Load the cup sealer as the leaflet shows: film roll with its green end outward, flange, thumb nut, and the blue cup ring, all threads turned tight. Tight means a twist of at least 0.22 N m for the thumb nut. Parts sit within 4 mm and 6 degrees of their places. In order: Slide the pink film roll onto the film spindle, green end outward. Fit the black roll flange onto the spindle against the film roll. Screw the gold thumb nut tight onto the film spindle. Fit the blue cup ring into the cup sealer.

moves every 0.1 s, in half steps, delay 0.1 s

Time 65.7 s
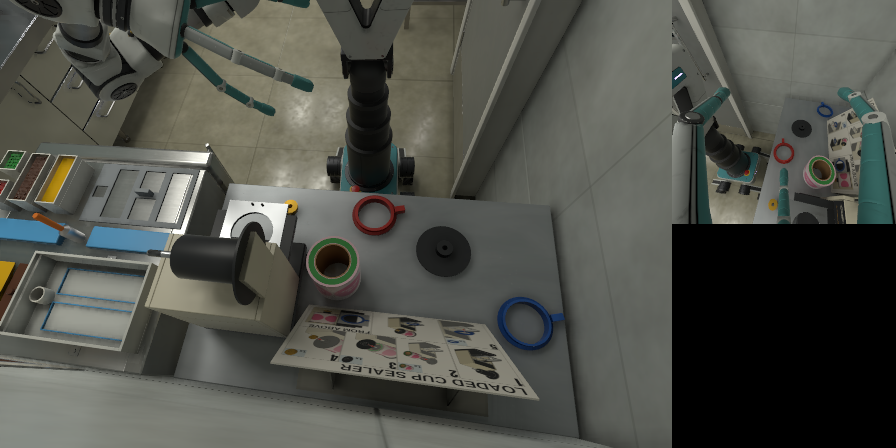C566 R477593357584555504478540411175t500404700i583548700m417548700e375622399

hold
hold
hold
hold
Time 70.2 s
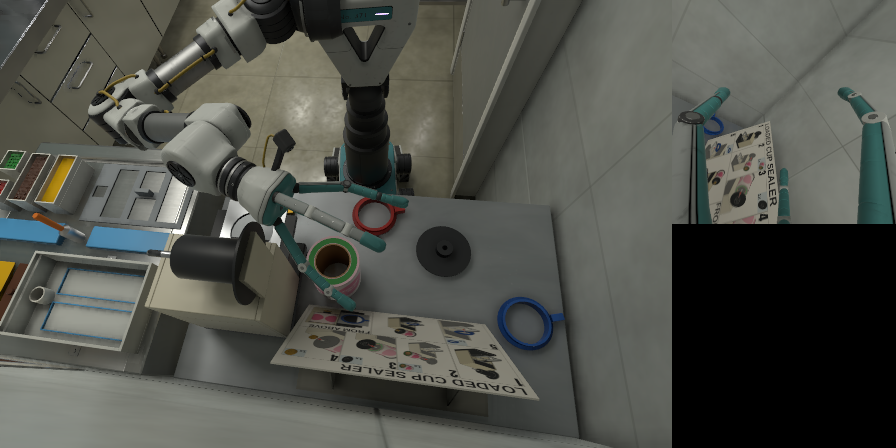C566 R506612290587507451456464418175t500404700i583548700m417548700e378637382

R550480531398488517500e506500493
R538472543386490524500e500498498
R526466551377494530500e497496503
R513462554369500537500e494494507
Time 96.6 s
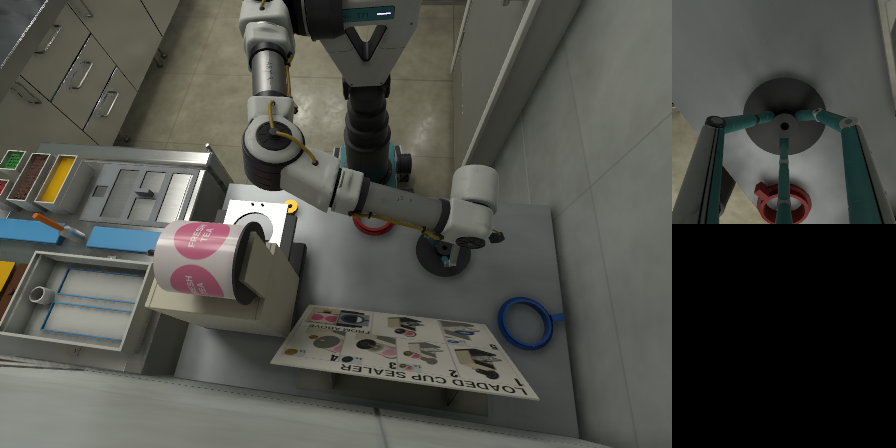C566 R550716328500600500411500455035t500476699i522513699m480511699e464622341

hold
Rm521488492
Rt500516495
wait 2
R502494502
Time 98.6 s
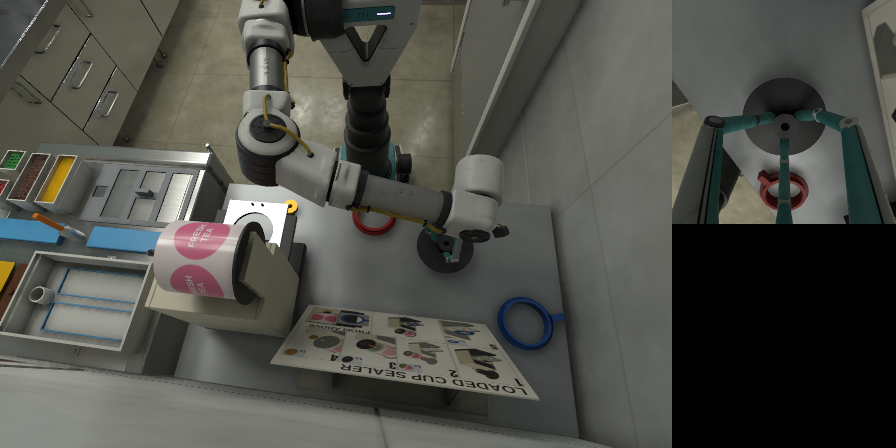C566 R550708328500600500411500455033t500478698i521512699m481512698e463618341

R453474508490502500500
R428464511486502497500
R405454514484504499500e400446509
R388446516482504498500
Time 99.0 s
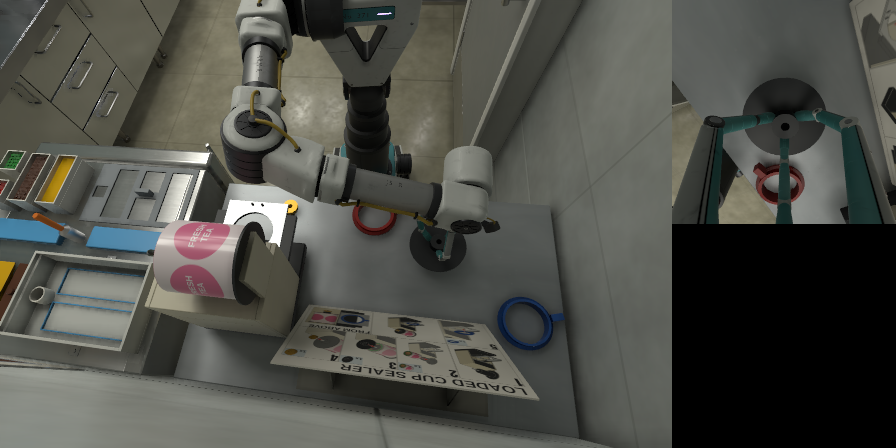C566 R541704329501600494410498456033t500478698i521512699m481512698e451611341

R379442519480504498500
R377440520480504498500
R377440520480504498500
R379440519480506500500
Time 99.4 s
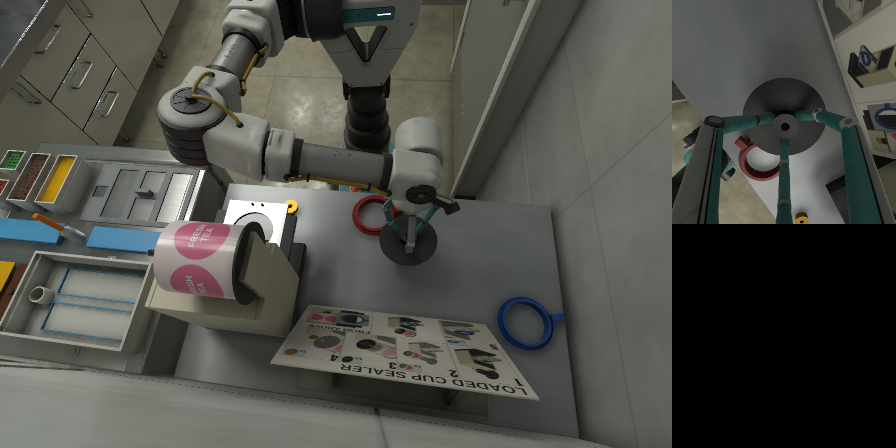C566 R521695331503598482409495458033t500478698i521512699m481512698e430602347

R379440519480506500500e378456561
R379440519480504500500e376462571
R377442518480504500500e369468584
R377442518480504498500e368480596
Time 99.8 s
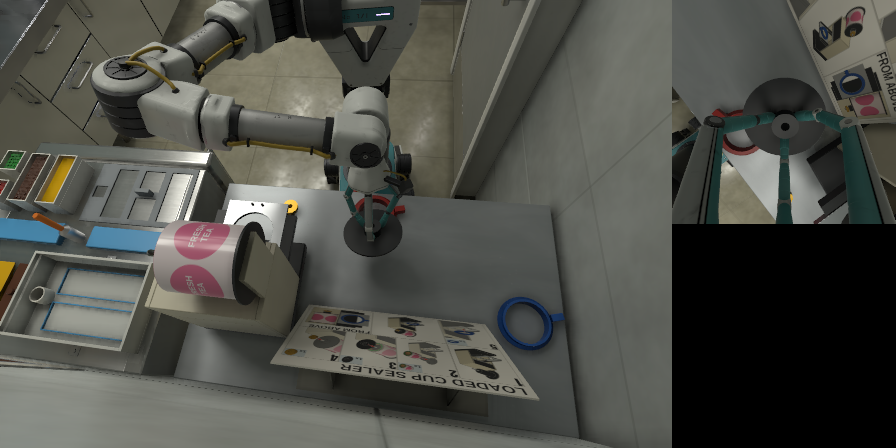C566 R500685333504595470408491462033t500478698i521512699m481512698e408595358

R379442519480506498500
R379440521480504498500
R379440519480504496500
R380438517481502492500
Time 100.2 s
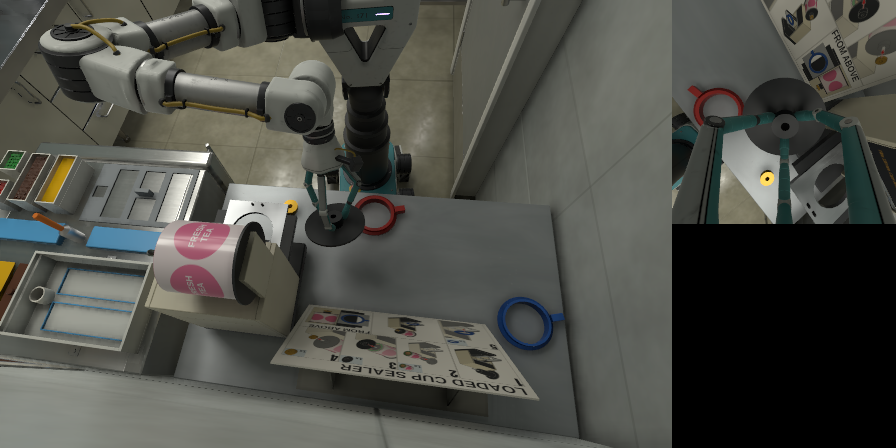C566 R479675335505591459407489465033t500478698i521512699m481512698e386594378

R380434515483498486500
R382428513484494478500
R383424511484490470500
R383422511485486464500t500522493i467480485m530481486
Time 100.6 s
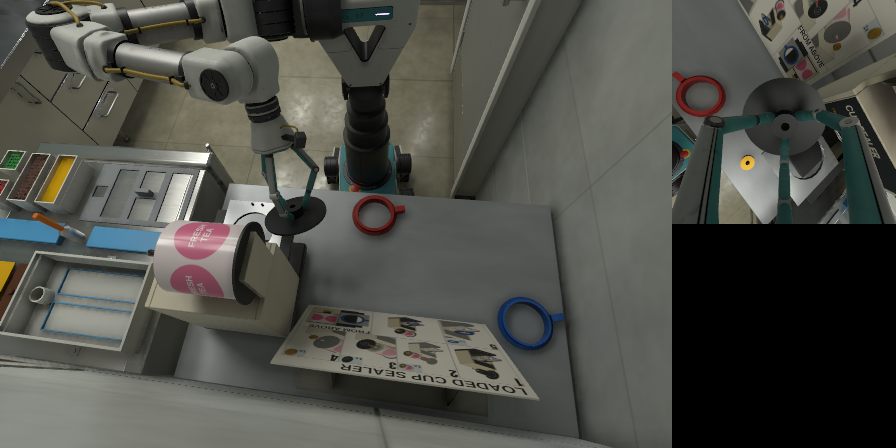C566 R459664337514586450407495464033t500478698i521512699m481512698e365608411

R381420509486486462500
R382420507486484462500
R384420505486484462500e506596651
R384420505486484462500e512582613
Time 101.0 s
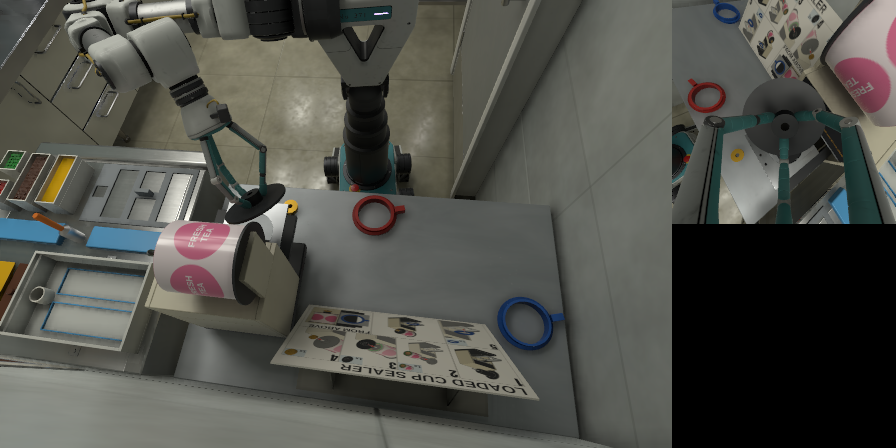C566 R440650338537576446411512456033t500478698i521512699m481511698e360627443

R384420505486484460500e515566581
R387426504488484461500e514552558
R391432493486484460500
R398446478488484463500
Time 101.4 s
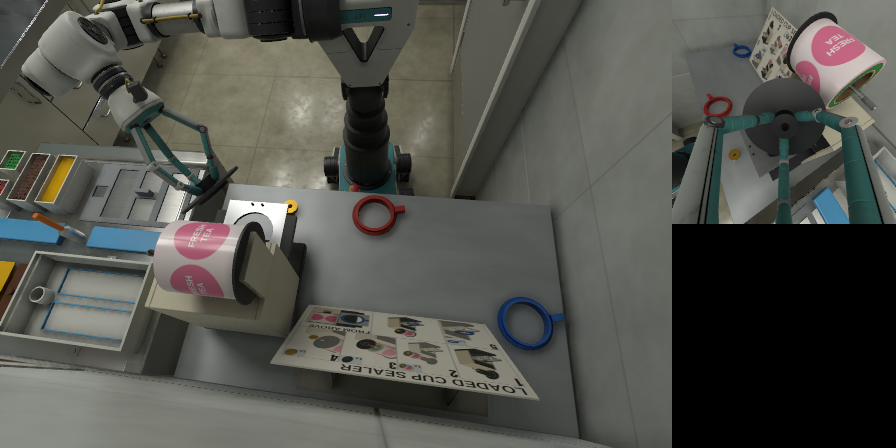C566 R422637338558561446420528447033t500478698i521512699m481511698e362636454

R409470449489484465500
R421490421491484465500
R432508399491484465500
R438518388491486465500
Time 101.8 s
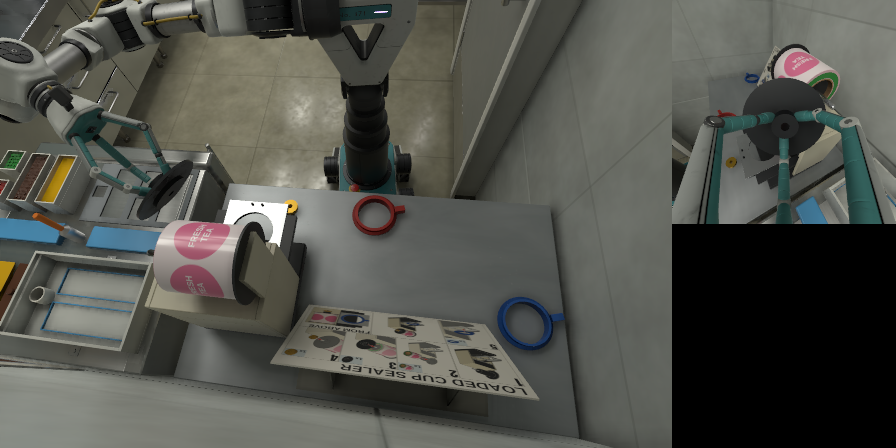C566 R409631331573546449432540438033t500478698i521512699m481511698e362634450

R444524390493484468500
R454522400497484469500
R470518420499480469500
R487514440502476470500e518474369
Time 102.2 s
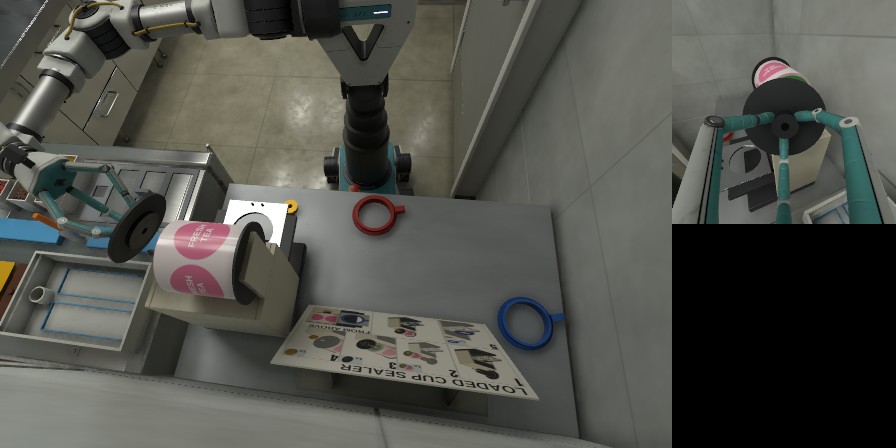C566 R398634312587526457450551430033t500478698i521512699m481511698e360622428

R500510461504472470500e523494374
R510508473507470469500e528514373
R514508483508470471500i467479484m531483486e533526384
R515506489507472475500e536532391
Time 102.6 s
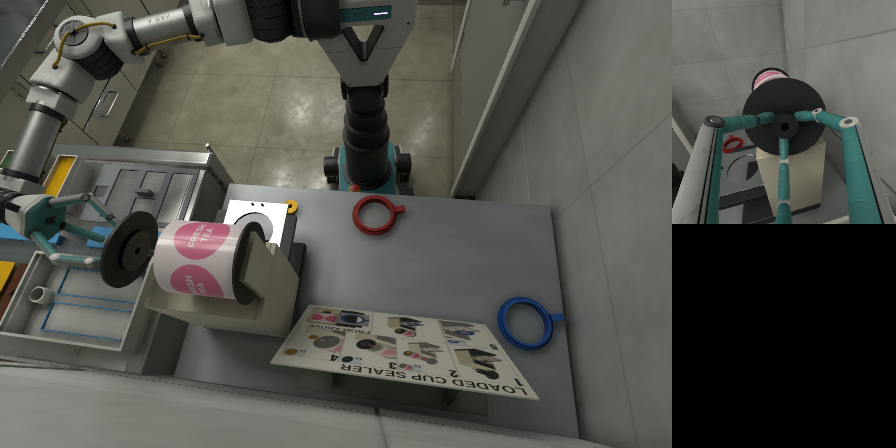C566 R398635305596511473472560425033t500478698i521512699m481511698e365622408

R512504492506478481500
R509502498503486486500
R506498501
R505498503
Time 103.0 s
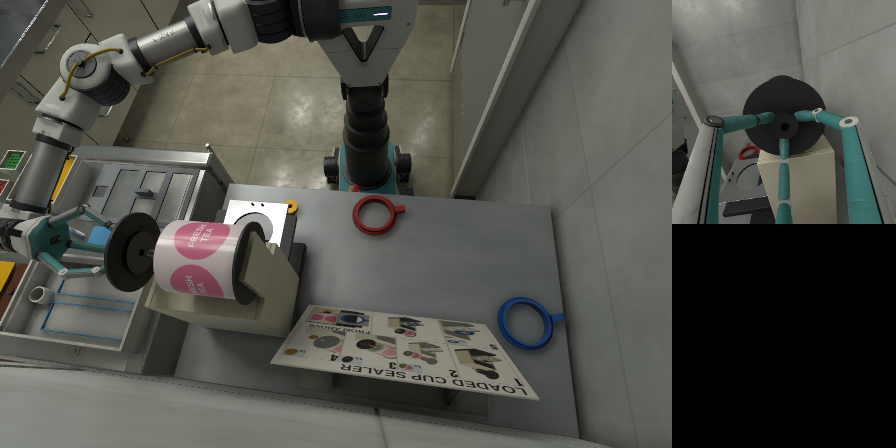C566 R399636304599501485487565425033t500478698i521512698m481511698e368624398

hold
hold
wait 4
R505494505
hold
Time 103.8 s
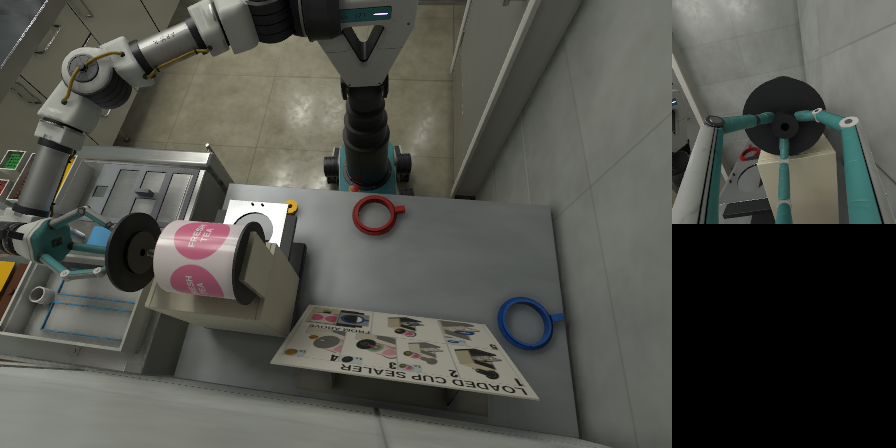C566 R400636304599500486489565425033t500478698i521512698m481511698e368625398

hold
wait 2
R505496503t501521493m531482486
R507496504
R510496502
